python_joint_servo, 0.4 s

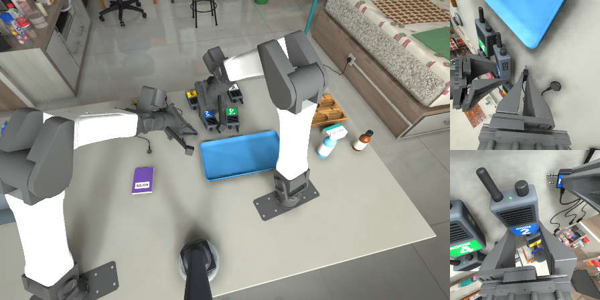R joints 8 16 112 22 77 15, 454 -194 26, 45 29 -84, -1 95 32, 49. L joints 43 34 98 4 76 55, 396 -119 23, 32 -64 -69, 1 74 -67, 8. Camera -95 -28 633, 51 -22 -83, -40 -92 0
right.servo_j([0.140, 0.287, 1.952, 0.382, 1.341, 0.264])
right.gripper.move(0.049)
left.servo_j([0.750, 0.591, 1.709, 0.070, 1.320, 0.967])
left.gripper.move(0.008)

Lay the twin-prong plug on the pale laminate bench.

right.gripper.move(0.039)
left.servo_j([0.752, 0.599, 1.703, 0.078, 1.325, 0.962])
left.gripper.move(0.024)
